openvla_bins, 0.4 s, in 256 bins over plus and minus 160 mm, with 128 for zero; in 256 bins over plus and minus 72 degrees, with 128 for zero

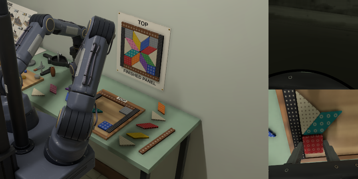R -250 94 1614, -5 84 54, 79 36 -49, 48. L -312 -125 1970, -5 84 53, 81 35 -47, 61. Camera 991, 5 -84 -54

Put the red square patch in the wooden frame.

128 129 129 128 128 128 147 127 130 129 129 128 128 103
